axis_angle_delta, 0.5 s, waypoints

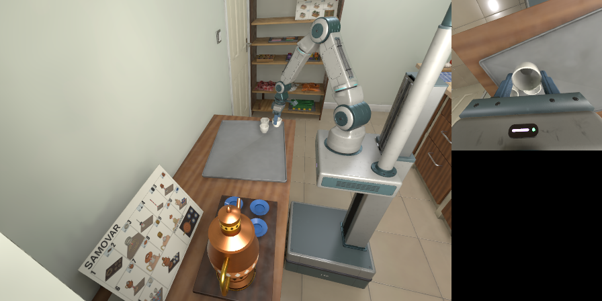R 396 -279 101, 10 -2 -99, 18 98 0, 57. Camera 304 965 827, 27 -75 -61, -96 -28 -8

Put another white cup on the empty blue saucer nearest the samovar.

position: 0.0 11.3 3.6; rotation: 0.03 0.05 1.00 7.8; gripper: 4.7
